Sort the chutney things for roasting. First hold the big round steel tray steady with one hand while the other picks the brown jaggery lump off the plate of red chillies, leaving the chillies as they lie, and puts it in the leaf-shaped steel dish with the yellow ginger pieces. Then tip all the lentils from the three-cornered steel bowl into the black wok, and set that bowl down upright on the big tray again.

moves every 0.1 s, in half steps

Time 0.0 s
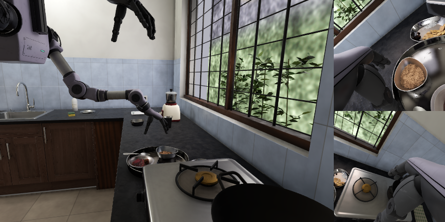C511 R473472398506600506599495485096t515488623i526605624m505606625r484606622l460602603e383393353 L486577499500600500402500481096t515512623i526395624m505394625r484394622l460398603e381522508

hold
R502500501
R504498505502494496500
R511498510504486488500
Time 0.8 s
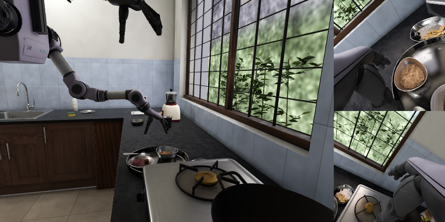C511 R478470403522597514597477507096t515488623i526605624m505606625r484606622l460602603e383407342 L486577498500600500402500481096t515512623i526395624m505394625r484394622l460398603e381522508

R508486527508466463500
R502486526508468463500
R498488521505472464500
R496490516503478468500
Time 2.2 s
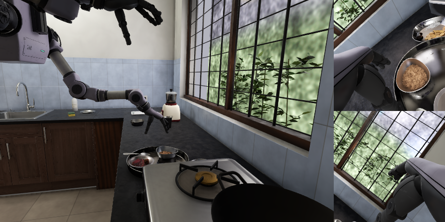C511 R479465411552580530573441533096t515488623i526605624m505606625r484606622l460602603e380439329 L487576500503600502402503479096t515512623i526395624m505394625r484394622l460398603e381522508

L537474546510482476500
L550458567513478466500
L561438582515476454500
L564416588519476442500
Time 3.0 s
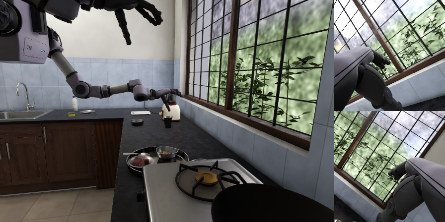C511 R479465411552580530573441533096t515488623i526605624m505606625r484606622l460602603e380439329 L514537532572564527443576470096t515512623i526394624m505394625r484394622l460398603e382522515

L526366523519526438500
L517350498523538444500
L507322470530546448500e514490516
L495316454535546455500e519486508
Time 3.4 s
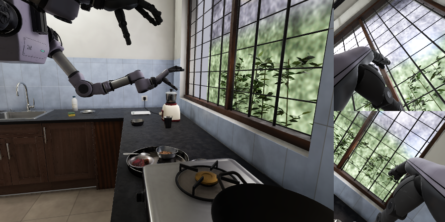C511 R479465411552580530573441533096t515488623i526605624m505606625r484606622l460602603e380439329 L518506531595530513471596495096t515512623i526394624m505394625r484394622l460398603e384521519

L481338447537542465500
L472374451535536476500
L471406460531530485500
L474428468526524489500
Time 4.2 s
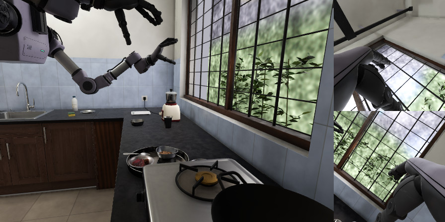C511 R479465411552580530573441533096t515488623i526605624m505606625r484606622l460602603e380439329 L510469516598509483498593537096t515512623i526394624m505394625r484394622l460398603e389517521

hold
hold
hold
R504504497
R509508496499504502500
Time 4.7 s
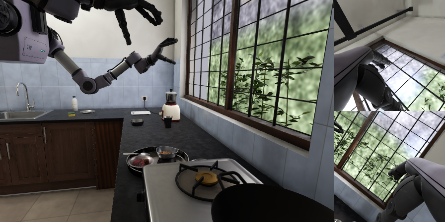C511 R479465411552580530573441533096t515488623i526605624m505606625r484606622l460602603e380439329 L510469516598509482498593537096t515512623i526395624m505394625r484394622l460398603e389517522

R514514494497506505500
R520522492496508507500
R525528495497510510500
R524534501497508510500
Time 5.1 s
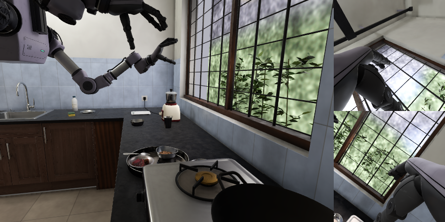C511 R484470409549584525578445529096t515488623i526605624m505606625r484606622l460602603e384428333 L510469516598509482498593537096t515512623i526395624m505394625r484394622l460398603e389517522

R523540508494506511500
R522546514493502512500
R521550520493500512500
R515552524493500512500
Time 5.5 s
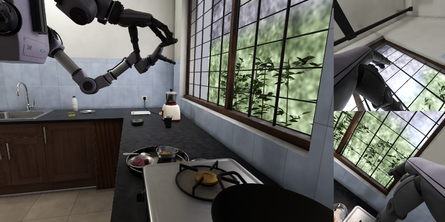C511 R488480412542588520583453530096t515488623i526605624m505606625r484606622l460602603e395414344 L510469516598509483498593537096t515512623i526395624m505394625r484394622l460398603e389517522

R509550525496498512500
R507546522496498512500
R505538516497498510500
R502524513499498506500
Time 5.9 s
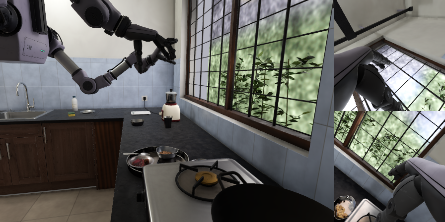C511 R489490416535592518586461532096t515488623i526605624m505606625r484606622l460602603e404407355 L510469516598509483498593537096t515512623i526395624m505394625r484394622l460398603e389517522

R501512507498498504500
hold
hold
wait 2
Rr501492501l500499501
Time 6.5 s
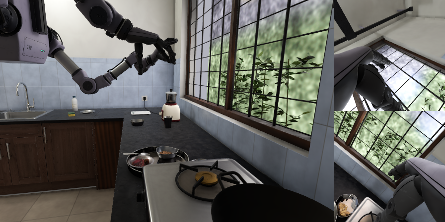C511 R489491417534593517587462533096t515488623i526605624m505606625r484606622l460602603e406406357 L510469516598509482498593537096t515512623i526395624m505394625r484394622l460398603e389517522

Rr503462496l504480506
Rr505438470l511449497
Rr504448450l512439470
Rr501475455l507461452
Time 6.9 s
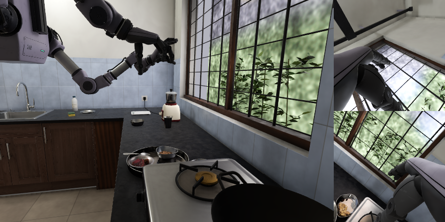C511 R489491417534593517587462533096t515488623i526605624m505606625r489544593l471549598e406406357 L510469516598509482498593537096t515512623i526395624m505394625r484394622l460398603e389517522

Rr500496475l502487464
hold
Rr500500496l500500496
R493496492503502499500t500503501i500497501m500497500r500500498l500501497 L499502497501502503500t500497501i500503501m500503500r500504500l501502501
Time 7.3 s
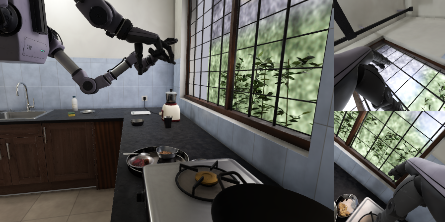C511 R489491417534593517587462533096t515488623i526605624m505606625r489540568l473536562e406406357 L510469516598509482498593537096t515512623i526395624m505394625r484394622l460398603e389517522

R482492479506502497500t500507501i499493501m500493500 L494504494503504506500t500494501i499507501m500507500r501507500l501505503
R472490472507502495500t500509501i499491501m500490500 L489506492505508512500t500491501i499509501m500510500r501509500l501507503
R472490472507504495500t500510500i499490500m500489500 L486508493505510516500t500490500i499510500m500511500r501510500l501506503
R474490473509504496500t500510500i499491500m500489500 L486510493506510519500t500489500i499509500m500511500r501510500l501506503
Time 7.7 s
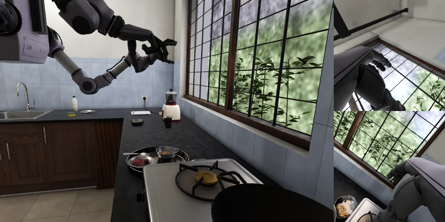C511 R485489412537591521586458529083t515498624i525595626m505596625r489540566l473537560e397417344 L508470514596518477493591540083t515502624i525405626m505404625r485404622l462405607e389517521

R476492474510502494500t500511500i499490500m500490500 L487512491508510520500t500489500i499510500m500511500r501511500l501506503
R477492474508502493500t500511500i499490500m500490500 L485510490508512520500t500489500i499510500m500510500r501510500l502508502
R480494478508502493500t500511500i499490500m500489500 L485508490508512520500t500489500i499510500m500510500r501511500l502509501
R483496482510502494500t500511500i499490500m500489500 L485508490508512520500t500489500i499510500m500511500r501511500l502508500
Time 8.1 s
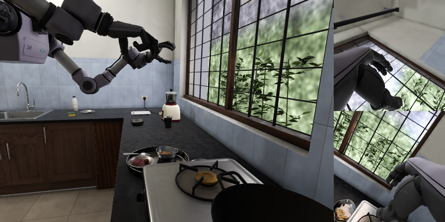C511 R480487407540588526585453525059t515509624i524584626m505584625r489540566l473537560e385437331 L505473512591531472484588545059t515490624i524416626m505416625r486416622l464414610e389516521

R486498484510502494500t500510500i499490500m500489500 L488510489508512520500t500490500i499511500m500511500r501511500l502508499
R490498485508502493500t500510500i499495500m500495500 L488510489506510519500t500491500i499511500m500511500r501510500l502508499
R491500486508502493500t500502500i499494500m500495500 L487508491506510519500t500492500i499506500m500505500r500505500l502509500
R493504496507500495500t500503500m500496500e468624510 L485510490508512520500t500497500i500504500m500504500r500504500l501504500
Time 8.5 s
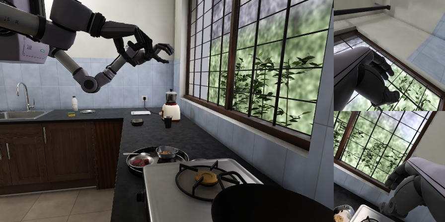C511 R478487404545584532583448520036t515522624i523573626m505573625r489540566l473537560e375463328 L501476509582546466475582551033t515478624i523430626m505430625r487430622l466425609e391514521

R495504504502498496500i500497499m500498499e486558509 L485510490509512518500t500497500l501505500
R501500498501500498500t501515497i499492498m500494498r500500498l500500498e496516503 L486508488508512520500t500498499i500504499
R504500497504500497500t500501500i500499500m500499500r500500499l500500499e497506501 L488510489508512520500t500490498i500506498m500503499
R507502495506504494500t500504499i500498500m500498500e489548512 L488510489508512520500t500501500i500500499m500501500
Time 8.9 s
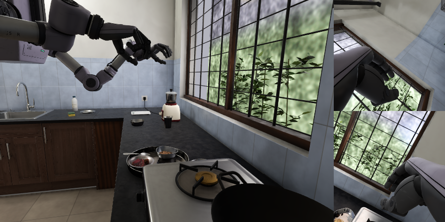C511 R477487404547581535581445519021t516530623i522566625m505567624r489540565l473537559e373471329 L497479507570561462468574560023t515472624i522435625m505433625r487432622l467431609e394512522

R511506497506504494500t499494501i500503501m500502501r500500501l500500501e492618541 L488510489506512519500t500501501i500498501
R510508515504498497500 L487510491506512519500i500497501m500499500
R509508530501494498500i500502500 L487510491508512520500m500499500
R511506535498492499500 L488510489508512520500
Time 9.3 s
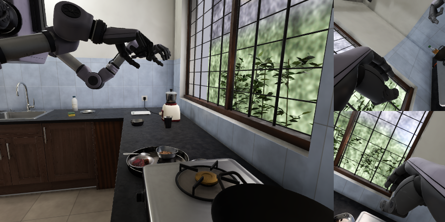C511 R480488407549578538580442517029t515525624i522569625m505569625r489540566l473537560e375498341 L494482504557572460464565566025t515473625i522433625m505433625r487432622l467432609e397509522

R511504540495490502500 L487510486508512520500
R507502547492490503500 L488510489508512520500
R505500550490488502500 L488510489508512520500
R503498554489486503500 L488510489506510519500
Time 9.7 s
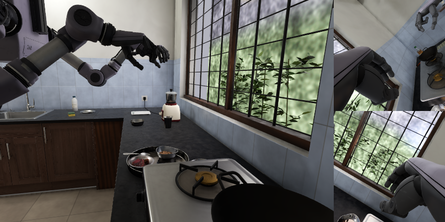C511 R481489417545581538578444527030t515524624i522569625m505569625r489540566l473537560e384516363 L491484502542582460461556573026t515473625i522433625m505433625r487432622l467432609e401505522

R503496554486484504500 L487512486506512519500
R503496558486482504500 L488510489508512520500
R503496558486482504500 L488510489509512518500
R503494558484480505500 L488510489507510517500
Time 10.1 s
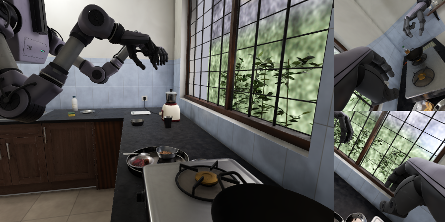C511 R482489429538586535575449542030t515524624i522569625m505569625r489540566l473537560e396522386 L487487499526589462460546579026t515473625i522433625m505433625r487432622l467432609e404501521

R504492561483478507500 L491508491504508514500
R502492560483478507500 L496504495503506508500
R499492563483478507500
R499492554485480508500
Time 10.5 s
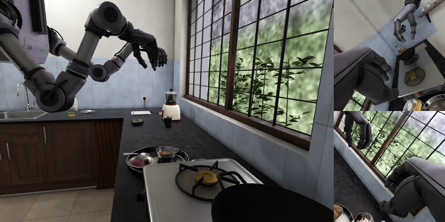C511 R482487441530591530569458558030t515524624i522569625m505569625r489540566l473537560e407519410 L486488498518591463461541582026t515473625i522433625m505433625r487432622l467432609e405499520

R498492542486484506500
R499494524492490503500
R499498511497496501500
R499502502
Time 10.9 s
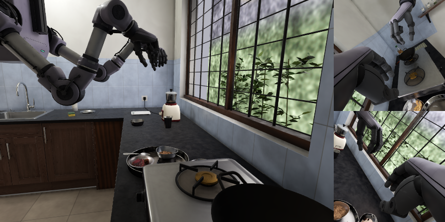C511 R481486449524594525564465569030t515524624i522569625m505569625r489540566l473537560e411516420 L486488498518591463461541582026t515473625i522433625m505433625r487432622l467432609e405499520

hold
hold
B498497505
B492490518
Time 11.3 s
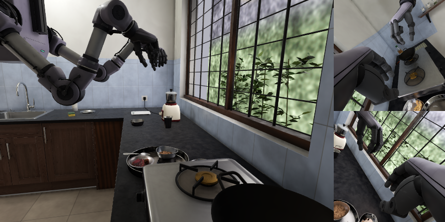C511 R481486449524594525564465569030t515524624i522569625m505569625r489540566l473537560e411516421 L485488498519591463460541582026t515473625i522433625m505433625r487432622l467432609e404499520

B485479535
L497502496 B480469549
B476464558
B475462562
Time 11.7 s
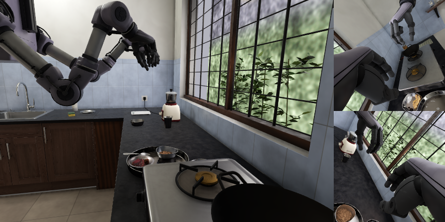C511 R476486456520594528554466577030t515524624i522569625m505569625r489540566l473537560e410516418 L474488505523591466450541576026t515473625i522433625m505433625r487432622l467432609e391499516

R498500499 B476465558
B480471547
B488482530
B495492514
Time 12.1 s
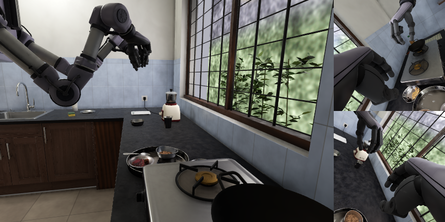C511 R470486462516594531542466584030t515524624i522569625m505569625r489540566l473537560e411516415 L460489510528591470439541568026t515473625i522433625m505433625r487432622l467432609e377499509

hold
hold
hold
hold
